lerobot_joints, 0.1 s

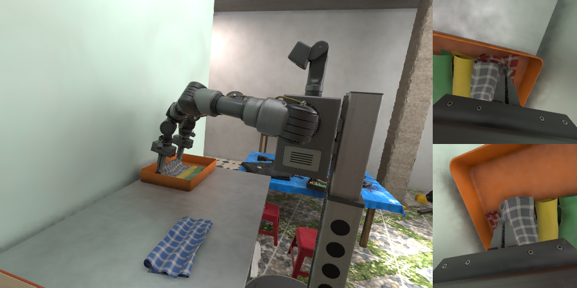R joints 97 -2 -128 44 -57 24 47, 717 -112 72, 19 3 -98, -97 -13 -19, 3. L joints 99 -3 -128 54 -59 19 70, 690 96 74, 19 3 -98, 97 13 19, 3. Torso joints 676. Base. Camera 2 984 452, 40 -89 -21, -90 -42 8
{"right_j1.pos": 96.7, "right_j2.pos": -2.4, "right_j3.pos": -128.2, "right_j4.pos": 44.1, "right_j5.pos": -57.0, "right_j6.pos": 24.0, "right_j7.pos": 47.4, "right_grip.pos": 2, "left_j1.pos": 99.2, "left_j2.pos": -2.7, "left_j3.pos": -127.5, "left_j4.pos": 53.8, "left_j5.pos": -58.8, "left_j6.pos": 19.0, "left_j7.pos": 69.9, "left_grip.pos": 3, "t1.pos": 675.9, "forward.pos": 0.0, "left.pos": 0.0, "turn_left.pos": 0.0}

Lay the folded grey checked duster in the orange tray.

{"right_j1.pos": 95.7, "right_j2.pos": -2.7, "right_j3.pos": -128.3, "right_j4.pos": 43.2, "right_j5.pos": -55.5, "right_j6.pos": 22.0, "right_j7.pos": 47.5, "right_grip.pos": 0, "left_j1.pos": 98.4, "left_j2.pos": -2.3, "left_j3.pos": -127.5, "left_j4.pos": 54.6, "left_j5.pos": -57.3, "left_j6.pos": 15.5, "left_j7.pos": 70.6, "left_grip.pos": 0, "t1.pos": 675.9, "forward.pos": 0.0, "left.pos": 0.0, "turn_left.pos": 0.0}
